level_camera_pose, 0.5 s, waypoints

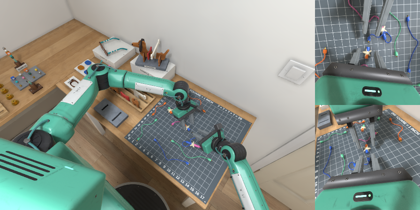R 174 783 352, -48 57 66, 81 0 58, 23. L 134 793 406, 24 92 -32, -81 0 -59, 43. Base. Camera 1637, -2 83 55, 100 3 0
R544696338452557566581500558023 L533698351524592468419500441043 B500500500

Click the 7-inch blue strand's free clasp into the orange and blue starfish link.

R542704340451557566580499560023 L534704351524591468419501441043
